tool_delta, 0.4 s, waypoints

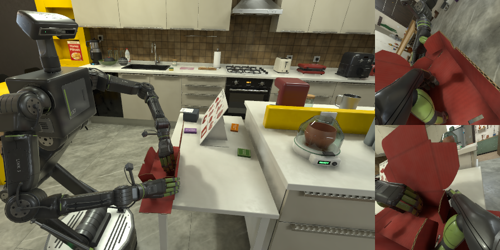R -111 632 715, 5 55 83, 99 -12 2, 96, tips 9 -36 107, 21 131 106, 4 129 109, -13 130 105, -30 124 85. L -88 637 840, 27 96 -3, 0 3 100, 64, tips 12 -6 124, 20 -84 125, 4 -86 125, -12 -88 122, -28 -89 109. Base. Camera 1394, 1 43 90, 100 -2 0

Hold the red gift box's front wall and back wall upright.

R512503497504521511500t506505505i500499501m500491508r500490507l502493508 L507506517497501501499t503498500i502498501m500500500r500499500 B500500500
